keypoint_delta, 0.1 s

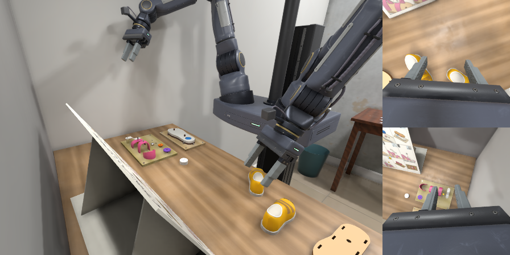R -254 17 804, -31 82 -49, -84 0 54, 35. L 184 294 428, -49 87 -10, -21 0 98, 79. Base. Camera 1173, 1 37 93, 100 -2 0

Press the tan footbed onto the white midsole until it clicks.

R500500500 L533505458495499490510499493
